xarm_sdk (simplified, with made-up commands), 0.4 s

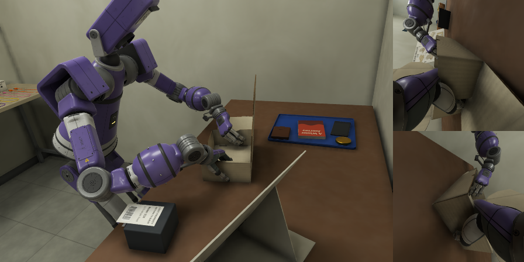R 534 -101 22, 53 5 -85, -10 99 -1, 4, tips 16 40 122, 20 58 124, 4 59 124, -12 60 120. L 528 155 22, 69 8 -72, -11 99 0, 0, tips 14 -39 124, 21 -50 126, 4 -51 125, -13 -51 123. Base. Camera 750 -905 611, -33 84 -43, 94 31 -11
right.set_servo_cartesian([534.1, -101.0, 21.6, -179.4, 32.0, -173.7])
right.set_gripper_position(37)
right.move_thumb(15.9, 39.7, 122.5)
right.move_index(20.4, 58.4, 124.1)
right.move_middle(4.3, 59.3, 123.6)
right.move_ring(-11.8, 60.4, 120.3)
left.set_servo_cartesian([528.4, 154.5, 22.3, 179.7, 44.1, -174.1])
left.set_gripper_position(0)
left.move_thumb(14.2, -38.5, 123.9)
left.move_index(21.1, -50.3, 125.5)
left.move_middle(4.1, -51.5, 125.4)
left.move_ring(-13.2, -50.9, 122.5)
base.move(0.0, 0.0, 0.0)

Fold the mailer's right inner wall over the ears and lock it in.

right.set_servo_cartesian([532.6, -101.0, 10.9, -179.5, 34.1, -172.9])
right.set_gripper_position(0)
right.move_thumb(18.8, 61.9, 112.1)
right.move_index(19.9, 46.9, 119.7)
right.move_middle(4.3, 56.3, 122.3)
right.move_ring(-11.8, 60.9, 120.3)
left.set_servo_cartesian([530.3, 158.2, 19.4, 179.8, 44.7, -174.3])
left.set_gripper_position(4)
left.move_thumb(14.2, -41.3, 122.8)
left.move_index(21.1, -48.1, 124.4)
left.move_middle(4.1, -50.4, 125.4)
left.move_ring(-13.2, -49.8, 122.5)
base.move(0.1, 0.1, 0.0)
